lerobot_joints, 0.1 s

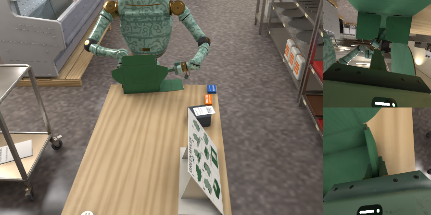R joints 52 32 -72 105 54 -92 90, 502 -120 28, 48 5 -87, 11 -99 1, 10. L joints 26 40 -27 87 144 -84 111, 448 156 112, 0 -97 -23, 99 -2 12, 0. Torso joints 333. Base. Camera 2354 297 1176, -81 -7 -58, -6 100 -4
{"right_j1.pos": 51.7, "right_j2.pos": 32.4, "right_j3.pos": -71.9, "right_j4.pos": 105.3, "right_j5.pos": 53.7, "right_j6.pos": -92.3, "right_j7.pos": 90.0, "right_grip.pos": 9, "left_j1.pos": 26.2, "left_j2.pos": 39.9, "left_j3.pos": -27.4, "left_j4.pos": 87.4, "left_j5.pos": 144.2, "left_j6.pos": -84.4, "left_j7.pos": 110.8, "left_grip.pos": 0, "t1.pos": 333.5, "forward.pos": 0.0, "left.pos": 0.0, "turn_left.pos": 0.0}

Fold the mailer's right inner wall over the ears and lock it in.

{"right_j1.pos": 51.0, "right_j2.pos": 31.8, "right_j3.pos": -72.7, "right_j4.pos": 103.8, "right_j5.pos": 50.7, "right_j6.pos": -90.7, "right_j7.pos": 89.7, "right_grip.pos": 15, "left_j1.pos": 21.1, "left_j2.pos": 43.3, "left_j3.pos": -21.6, "left_j4.pos": 91.5, "left_j5.pos": 138.4, "left_j6.pos": -85.7, "left_j7.pos": 100.1, "left_grip.pos": 0, "t1.pos": 332.3, "forward.pos": -0.1, "left.pos": -0.1, "turn_left.pos": 0.0}
